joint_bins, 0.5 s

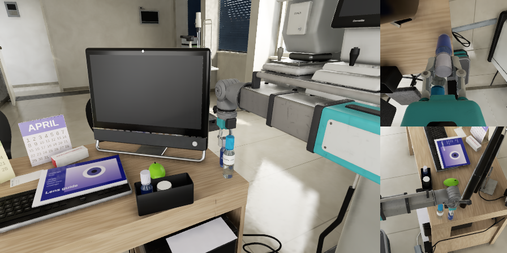R joints 1 103 103 0 -90 6, 736 -7 102, 0 1 -100, -11 -99 -1, 24. Torso joints 547. Camera 134 418 465, 84 -40 -38, -43 -90 -1

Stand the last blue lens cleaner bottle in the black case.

128 128 128 128 128 128 48 168
